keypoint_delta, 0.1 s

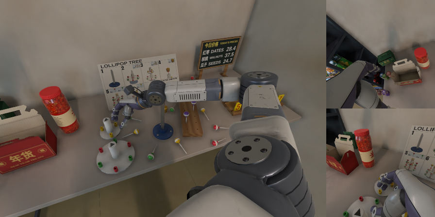R -188 478 453, -48 78 -41, -61 5 79, 47, tips 15 16 124, 23 78 125, 6 78 125, -10 40 66, -21 39 60. L -481 84 237, 0 100 0, 75 0 -66, 96, tips 15 12 123, 21 -106 124, 4 -106 125, -13 -107 122, -28 -104 102. Base. Head -48 42. Camera 631, 0 66 75, 100 0 0

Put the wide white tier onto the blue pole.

R502523460494491489483486492t500500500i500500500m500500500r500500500l500500500 L500500500 B500500500 E501500
